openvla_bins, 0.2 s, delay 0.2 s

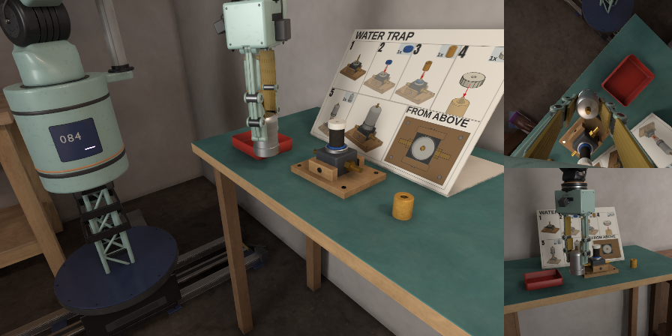R 28 -93 698, 9 89 44, 41 -43 80, 53. Camera 330, -9 -90 -43

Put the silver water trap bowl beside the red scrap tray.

128 137 132 128 130 129 63
